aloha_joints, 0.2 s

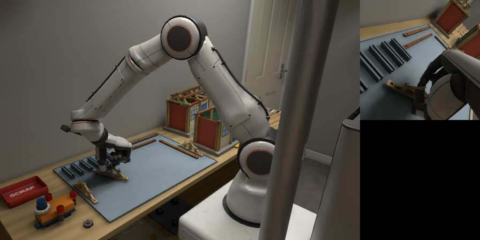R joints -26 32 104 -63 70 109, 598 117 36, 0 0 -100, 29 -96 0, 0, tips 25 53 153, 27 79 156, 9 63 90, -14 59 81, -31 59 73. Torso joints 580. Base. Camera -208 623 616, 63 -69 -36, -73 -68 4
[-0.461, 0.564, 1.817, -1.095, 1.215, 1.901, 0.00, 0.025, 0.053, 0.153, 0.027, 0.079, 0.156, 0.009, 0.063, 0.090, -0.014, 0.059, 0.081, -0.031, 0.059, 0.073, 0.580, 0.000, 0.000, 0.000]

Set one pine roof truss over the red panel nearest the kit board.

[-0.458, 0.522, 1.821, -1.096, 1.252, 1.863, 0.00, 0.026, 0.066, 0.148, 0.029, 0.067, 0.149, 0.009, 0.064, 0.090, -0.015, 0.061, 0.080, -0.030, 0.059, 0.073, 0.580, 0.000, 0.000, 0.000]
